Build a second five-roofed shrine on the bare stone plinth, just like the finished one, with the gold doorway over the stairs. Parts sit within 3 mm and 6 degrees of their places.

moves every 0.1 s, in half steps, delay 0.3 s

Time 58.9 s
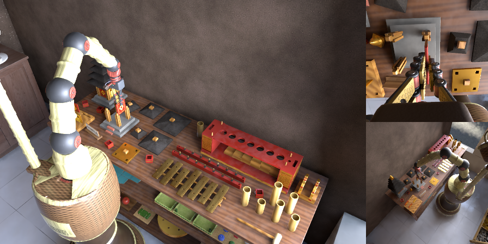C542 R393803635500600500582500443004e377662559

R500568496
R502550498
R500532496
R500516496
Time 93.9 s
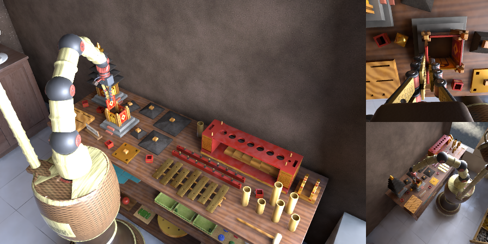C542 R374805648500600500582500443004e369667567

R502552496
R502530498
R500516496
R500504498
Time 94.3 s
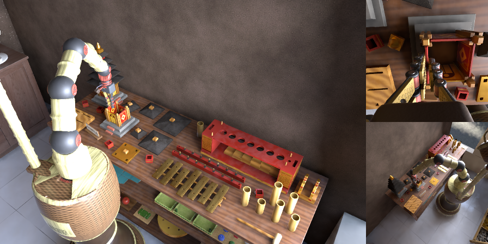C542 R374820648500600500582500443004e369675573

hold
hold
R502498496500500500513
hold
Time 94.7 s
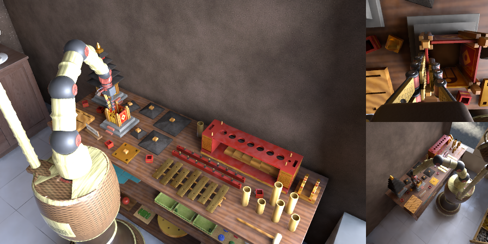C542 R374823648500600500582500443004e369678575

hold
hold
R500498498
hold
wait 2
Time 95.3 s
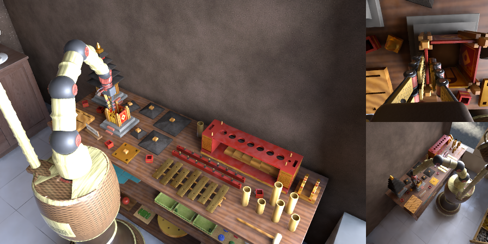C542 R374824648500600500582500443013e369678575

hold
hold
R500462496500500500525
R502428494
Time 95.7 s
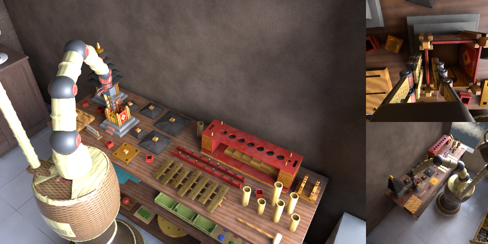C542 R374824648500600500582500443019e369678575

R503404486
R506406468
R507428448
R510458426
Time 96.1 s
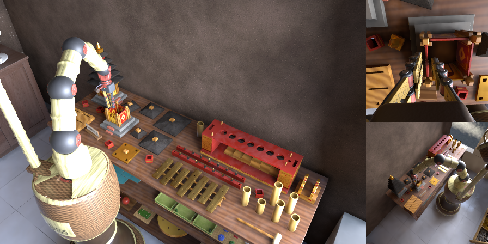C542 R374815648501600500582500443020e369674572

R513494405
R517516395
R522534391
R523538395
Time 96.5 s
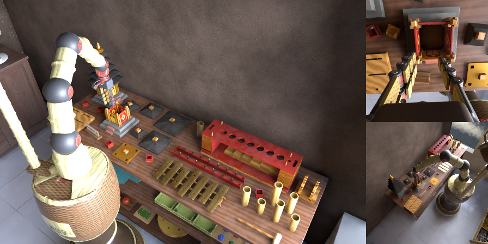C542 R376803636500600501582500443044e369662560

R531538397
R537538398
R545538400498498500500
R551538404
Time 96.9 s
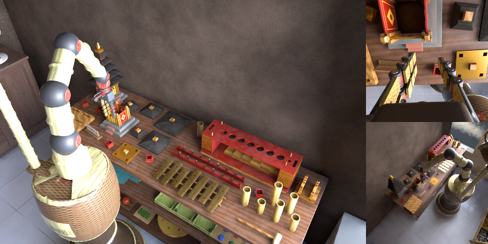C542 R380810614500600501582500443044e371658551

R557538409
R561542411500500500500e546514496
R560546415e550520505
R554550425e552528509
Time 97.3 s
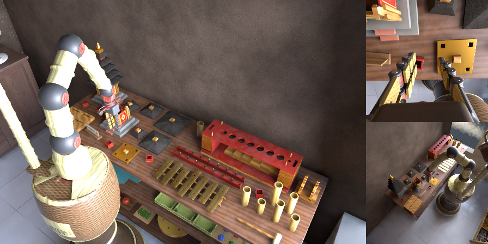C542 R390819594500600500583500444044e376657545

R539550444e541532516
R524542467
R511524487
hold
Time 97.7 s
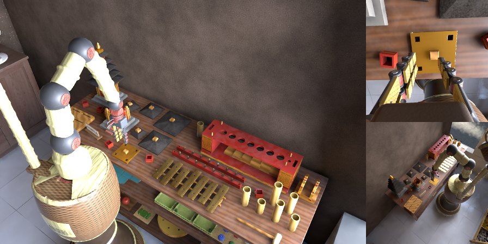C542 R402829577499600500583501444044e386661544

hold
R500496498
R500500498
R498520496
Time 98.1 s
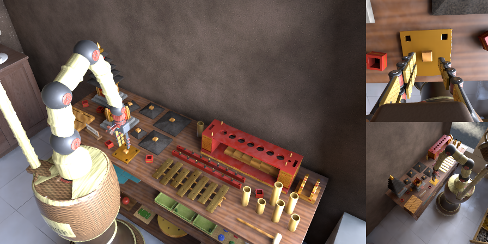C542 R404834575500600500583500444044e390665547

R498540496500498500500
R498548494
R500542496
R500530498
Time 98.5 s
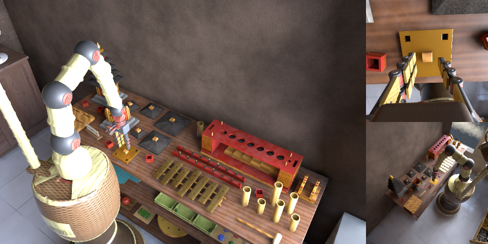C542 R403837575500600500583500444044e391666548

R498520498
R498508498
hold
hold
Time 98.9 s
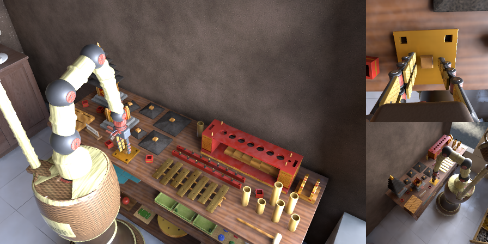C542 R403845575500600500583500445044e394673554

R502498498500500500473
hold
hold
hold
hold
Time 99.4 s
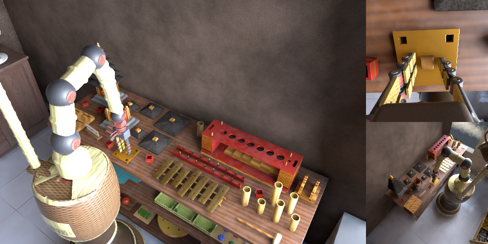C542 R403846574500600500583500445044e394675554

hold
hold
hold
hold
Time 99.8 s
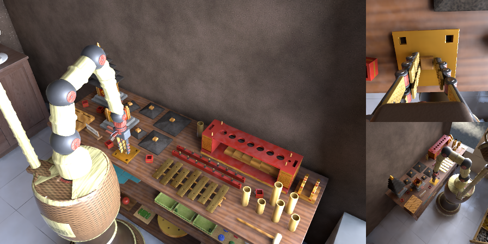C542 R403846574500600500583500445026e394675555

hold
R500494498
R500478498
R500456498
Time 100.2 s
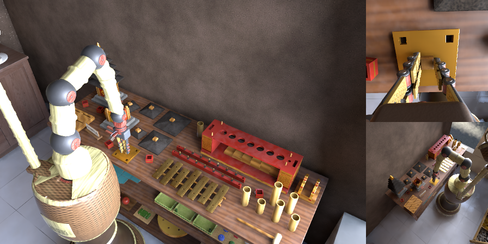C542 R403846574500600500583500445025e394675555

R500430500
R498410504
R495400518
R490400530
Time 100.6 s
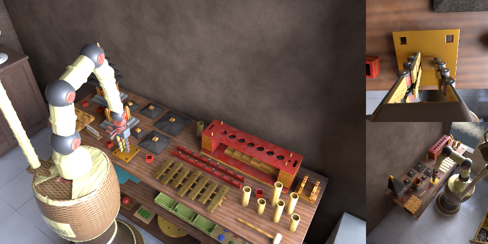C542 R403842574500600500583500445025e393671552

R488406545
R485412559
R480424573500502500500
R476434581
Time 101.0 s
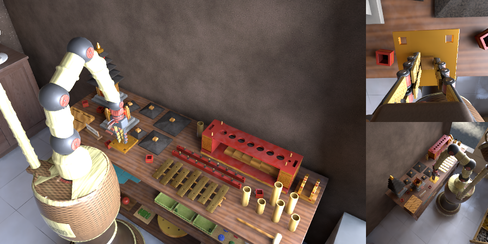C542 R402823578500600500583500445025e386657541

R474446587
R473454593
R473464595
R473470595
